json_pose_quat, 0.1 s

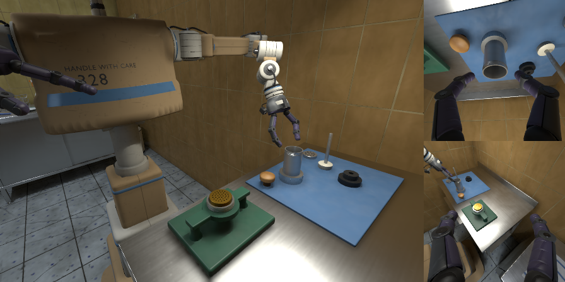R 378 -133 370, 50 71 -50, 82 -57 1, 126, tips 0 -74 146, 0 74 147. L 377 439 148, 47 -2 -88, 4 100 0, 71, tips 0 45 146, 0 -43 147. Base. Camera 764 -111 414, -78 50 -38, 55 83 -4
{"right": {"position": [0.378, -0.133, 0.370], "rotation": [0.229, -0.765, -0.405, -0.446], "gripper": 0.126, "thumb": [0.000, -0.074, 0.146], "index": [0.000, 0.074, 0.147]}, "left": {"position": [0.377, 0.439, 0.148], "rotation": [0.243, 0.022, 0.970, -0.006], "gripper": 0.071, "thumb": [0.000, 0.045, 0.146], "index": [0.000, -0.043, 0.147]}, "base": [0.000, 0.000, 0.000]}

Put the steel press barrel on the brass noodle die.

{"left": {"position": [0.386, 0.439, 0.129], "rotation": [0.243, 0.018, 0.970, -0.005], "gripper": 0.064, "thumb": [0.000, 0.040, 0.145], "index": [0.000, -0.038, 0.146]}}
